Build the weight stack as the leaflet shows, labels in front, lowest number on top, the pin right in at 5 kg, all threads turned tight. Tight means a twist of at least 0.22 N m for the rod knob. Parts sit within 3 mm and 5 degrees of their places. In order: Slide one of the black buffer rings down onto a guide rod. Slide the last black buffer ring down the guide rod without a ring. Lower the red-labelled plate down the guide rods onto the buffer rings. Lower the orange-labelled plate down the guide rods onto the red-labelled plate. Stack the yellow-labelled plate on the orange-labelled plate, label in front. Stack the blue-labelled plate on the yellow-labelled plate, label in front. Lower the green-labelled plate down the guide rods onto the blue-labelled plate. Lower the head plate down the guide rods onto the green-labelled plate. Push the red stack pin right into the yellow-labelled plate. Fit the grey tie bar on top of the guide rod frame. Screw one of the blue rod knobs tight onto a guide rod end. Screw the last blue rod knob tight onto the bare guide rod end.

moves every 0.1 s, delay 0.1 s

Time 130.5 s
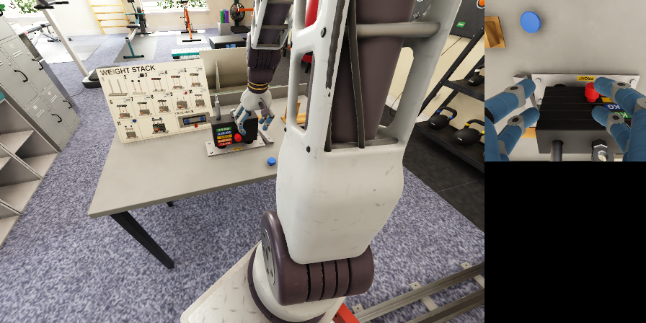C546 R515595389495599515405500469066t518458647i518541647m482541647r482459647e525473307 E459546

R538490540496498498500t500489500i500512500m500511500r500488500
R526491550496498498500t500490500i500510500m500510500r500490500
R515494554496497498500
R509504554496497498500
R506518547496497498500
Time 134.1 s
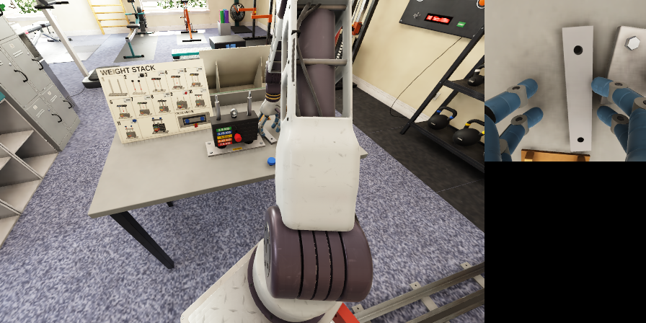C546 R533626425500600500409500459057t518464647i518537647m482545647r482465647e531502353 E459546

Rt500506499i500489498m500488499r500510498
Rt500506499i500491499m500491499r500508499
Rt500499500i500504501m500498500r500494501
Rt500496501i500508502
Rt500496501i500509502
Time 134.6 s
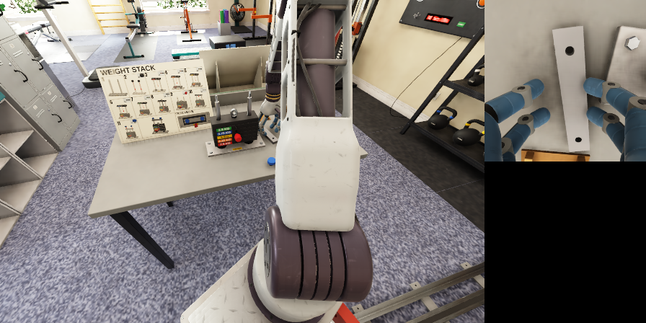C546 R533626425499600500409500459045t518469646i518530646m482533646r482472646e531502353 E459546

Ri500503501m500501501
hold
Ri500499499
R500502500
R500504500500499499500
R499506499500498499500
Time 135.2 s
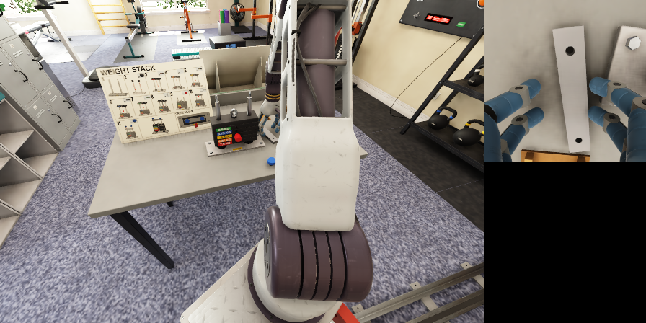C546 R533627425500600500409500459052t518466647i518534646m482535647r482466646e531502353 E459546

R499506499500498500500
R499505499500498500500
hold
hold
Rt500502500i500499500m500498500r500501500
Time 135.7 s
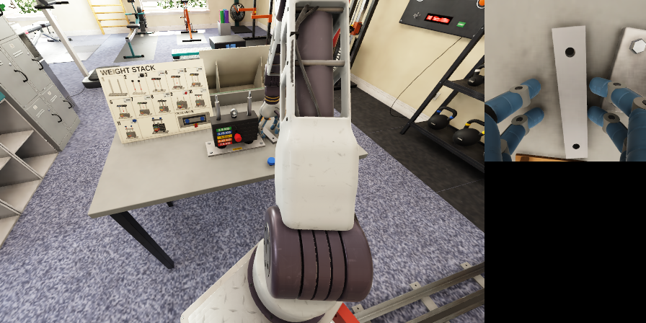C546 R533629425500600500410500456052t518466647i518534646m482534647r482466646e531503354 E459546

Rt500505500i500495500m500495500r500505500
hold
Rt500505500i500495500m500495500
Rt500505500i500495500m500499500r500504500
Rt500505500i500495500m500501500r500504500
Rt500505500i500495500m500501500r500504500
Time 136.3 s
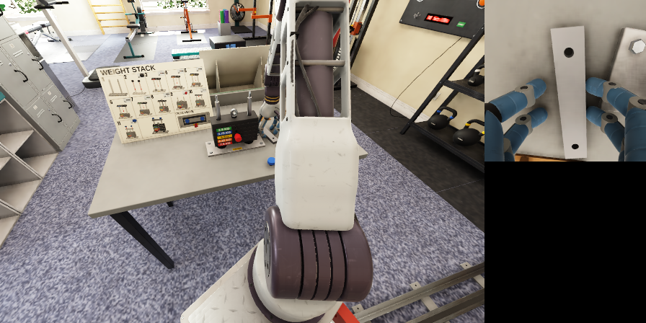C546 R533629424500600500410500456040t518473647i518529646m482531647r482471646e531503354 E459546

Rt500505500i500501500r500504500
Rt500505500r500504500
Rt500505500r500504500
Rt500505500r500504500
Rt500505500r500504500
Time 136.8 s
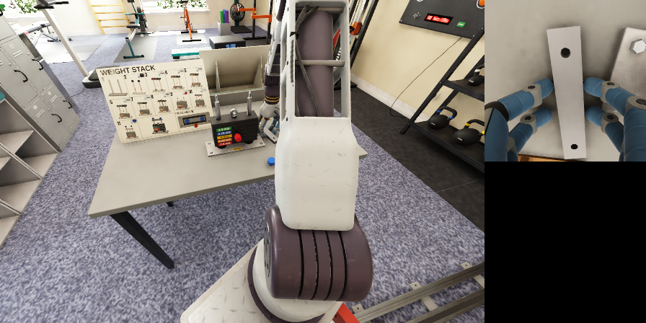C546 R533629424500600500410500456031t518481647i518528647m482532646r482477646e531503354 E459546

Rt500501500r500504500
R500501500t500499500r500504500
Rr500504500
Rr500504500
Rr500504500
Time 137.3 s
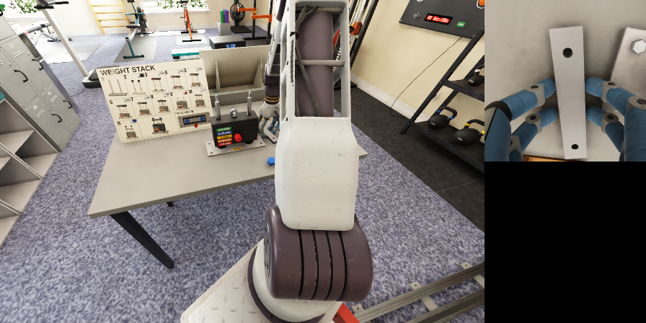C546 R533629424500600500410500456030t518483647i518529647m482532646r482483646e531503354 E459546

Rr500504500
Rr500504500
Rr500504500
Rt500511496i500483496m500484497r500515494
Rt500523489i500467487m500467488r500529483
Rt500529483i500456477m500456479r500539472
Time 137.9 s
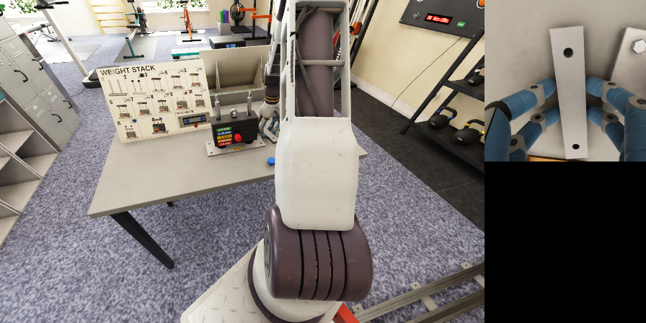C546 R533629425500600500410500456027t518484646i518528646m482531646r482488646e531503354 E459546

hold
Rt500527485i500458478m500458481r500538474
Rt500526485
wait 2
R500487500
R500473500500502500500
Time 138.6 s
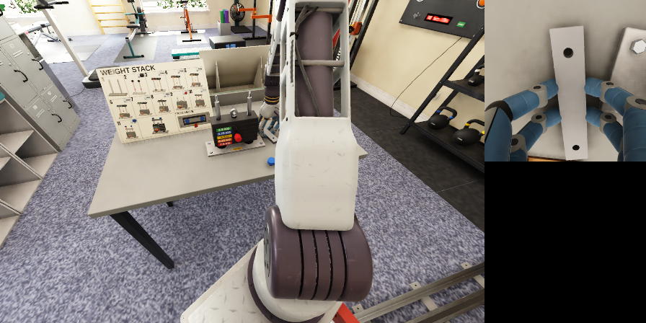C546 R533629424500600500410500456023t518487645i518526646m482529645r482489645e531503354 E459546

R500460501500507500500
R500454501500513500500
R500448500500520500500
R500446500500525500500
R501445500500527500500
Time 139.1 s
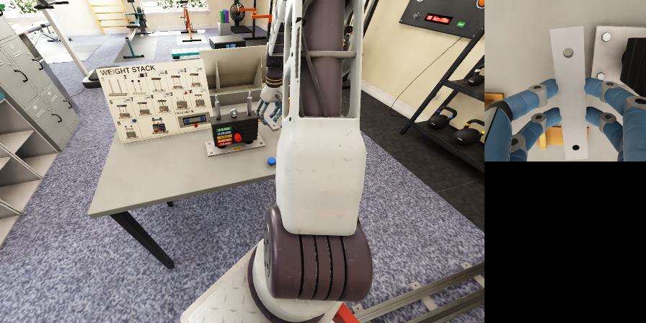C546 R533609424500600500404500473023t518487645i518526646m482529645r482489645e530494345 E459546

R500444501500528500500
R498445499500529500500
R495446498500530500500
R489447494500532500500
R482451490500535501500
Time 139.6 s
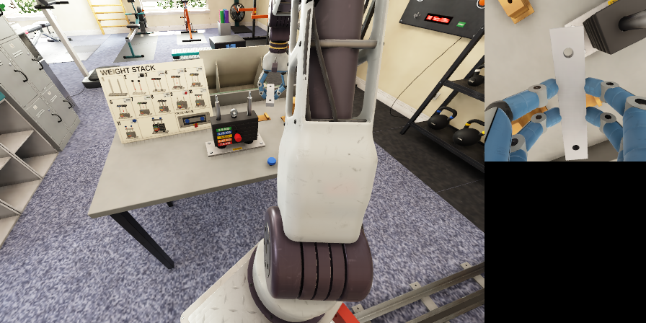C546 R532580424500600501403500524023t519487645i518526646m482529645r482489645e530486334 E459546

R472460484500537501500
R464470479499538500500
R458484475499535500500
R455493473500531501500
R454500472500529501500
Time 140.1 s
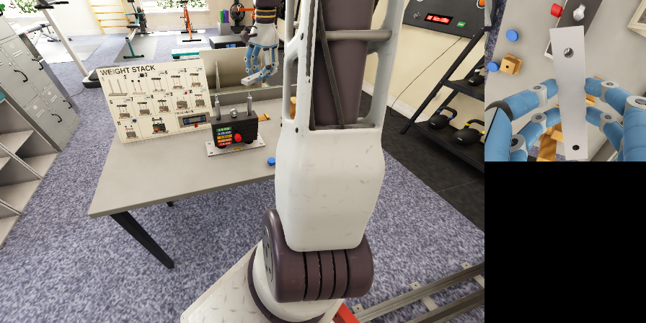C546 R517562415499600501437499577023t519487645i518526646m482529645r482489645e524479322 E459546

R456502474500527500500
R463505478499522500500
R472507483500517501500
R483512489500510501500t500526486i500457478m500458480r500537475
R491514494500505501500
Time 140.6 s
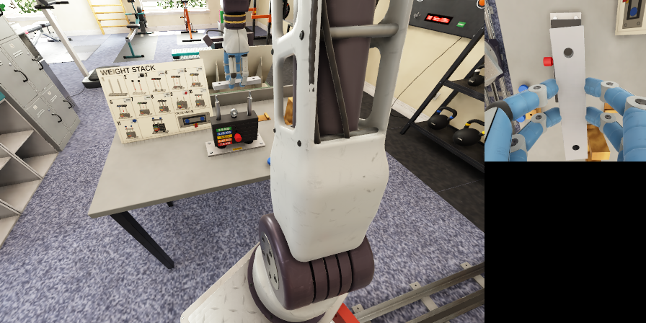C546 R496564402499600501475499597023t519487645i518526646m482529645r482489645e519475313 E459546

R497510499
hold
hold
hold
R500501500
R500503500
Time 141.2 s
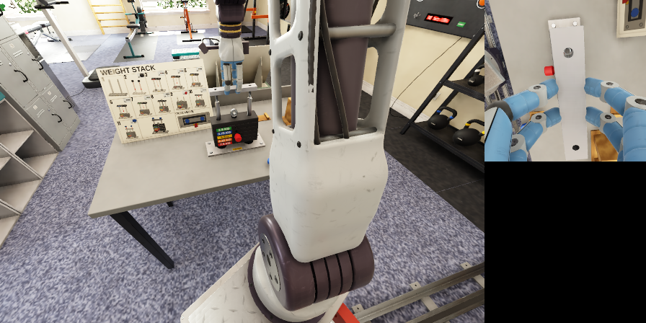C546 R494568401498600501480499598023t519487645i518526646m482528645r482489645e518475314 E459546

R500504500
R500504499
R500505499
R500505500
R500506500
